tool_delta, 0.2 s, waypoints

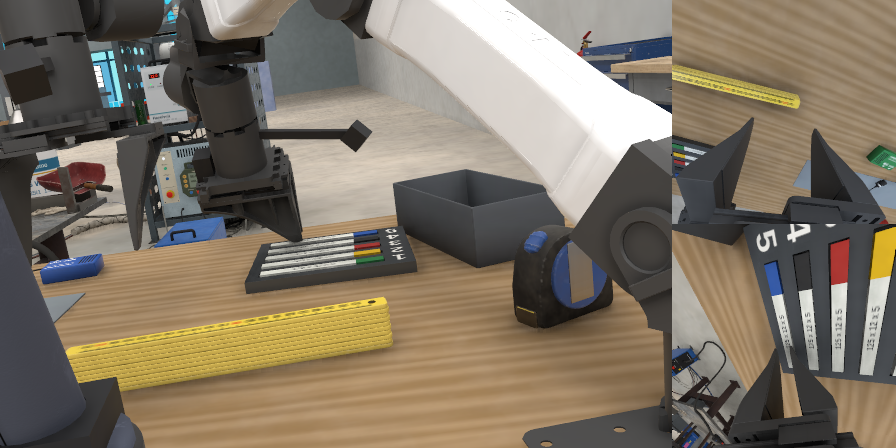R -71 174 770, 2 95 32, 0 32 -95, 16. L -197 95 467, 3 100 -2, -99 3 -13, 75. Camera 203, -3 22 97, 99 14 0

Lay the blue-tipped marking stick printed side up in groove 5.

R503503496498501500500 L500500500500500500500
